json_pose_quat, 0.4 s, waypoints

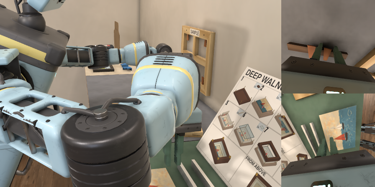R 421 -270 114, 0 -3 -100, -100 0 0, 12. L 609 486 22, 1 -1 -100, 0 -100 1, 36. Base. Camera 232 -833 459, 19 93 -30, 98 -20 1
{"right": {"position": [0.421, -0.270, 0.114], "rotation": [0.011, 0.708, -0.706, 0.014], "gripper": 0.012}, "left": {"position": [0.609, 0.486, 0.022], "rotation": [0.003, 1.000, 0.000, 0.003], "gripper": 0.036}, "base": [0.000, 0.000, 0.000]}

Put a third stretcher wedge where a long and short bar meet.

{"left": {"gripper": 0.026}}
